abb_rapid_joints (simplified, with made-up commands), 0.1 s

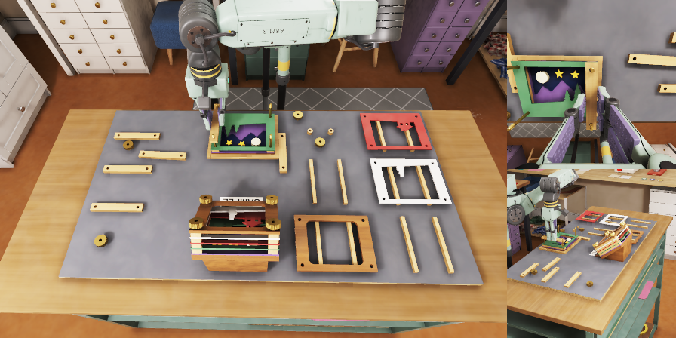R joints -44 112 63 131 56 94 -80, 488 -155 946, 0 -1 -100, -23 -97 1, 17. Torso joints 578. Base. Camera 997 -160 1508, -52 10 -85, 22 98 -2
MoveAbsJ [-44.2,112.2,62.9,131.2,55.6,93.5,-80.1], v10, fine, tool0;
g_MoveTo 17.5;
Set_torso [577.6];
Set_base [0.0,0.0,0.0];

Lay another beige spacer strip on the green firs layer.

MoveAbsJ [-44.3,111.9,63.5,131.7,56.2,93.0,-80.2], v30, fine, tool0;
g_MoveTo 11.7;
Set_base [-0.1,0.0,0.0];
